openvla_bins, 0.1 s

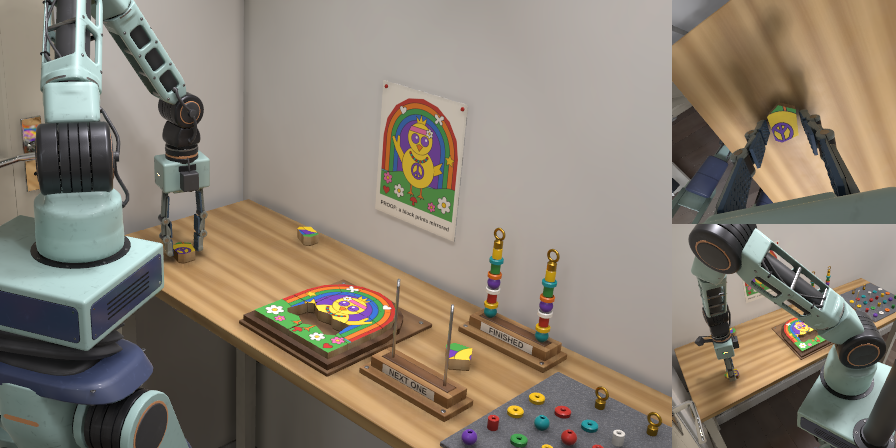R -307 36 1946, -5 91 40, 88 -15 45, 50. Base. Camera 848, 4 -92 -39

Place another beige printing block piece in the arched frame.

128 128 128 128 128 128 65 128 128 128
